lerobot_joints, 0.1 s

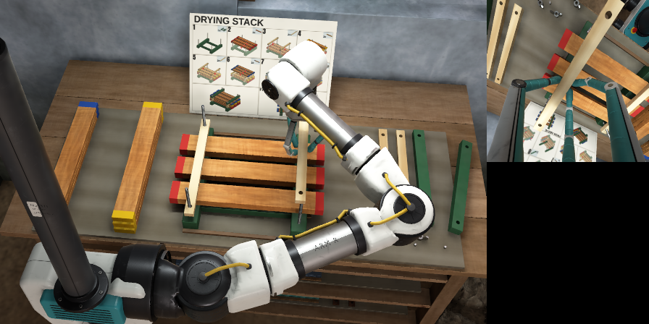R joints 103 69 -82 117 97 -104 -41, 518 -366 190, 1 -4 -100, 0 100 -4, 21, tips 0 -22 199, 10 10 197, -10 10 197. Torso joints 284. Base. Camera -348 -327 1302, 59 7 -81, 10 -99 -1
{"j1.pos": 103.2, "j2.pos": 68.8, "j3.pos": -81.7, "j4.pos": 117.5, "j5.pos": 97.5, "j6.pos": -104.0, "j7.pos": -40.9, "grip.pos": 12, "thumb_x.pos": 0.0, "thumb_y.pos": -21.9, "thumb_z.pos": 199.0, "index_x.pos": 10.2, "index_y.pos": 10.1, "index_z.pos": 196.9, "middle_x.pos": -10.2, "middle_y.pos": 10.1, "middle_z.pos": 197.1, "t1.pos": 283.5, "forward.pos": 0.0, "left.pos": 0.0, "turn_left.pos": 0.0}

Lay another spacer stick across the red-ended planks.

{"j1.pos": 102.7, "j2.pos": 69.3, "j3.pos": -81.9, "j4.pos": 117.6, "j5.pos": 96.7, "j6.pos": -103.7, "j7.pos": -41.4, "grip.pos": 3, "thumb_x.pos": 0.0, "thumb_y.pos": -10.0, "thumb_z.pos": 195.8, "index_x.pos": 5.0, "index_y.pos": 2.7, "index_z.pos": 194.3, "middle_x.pos": -4.9, "middle_y.pos": 2.6, "middle_z.pos": 194.5, "t1.pos": 283.5, "forward.pos": 0.0, "left.pos": 0.0, "turn_left.pos": 0.0}
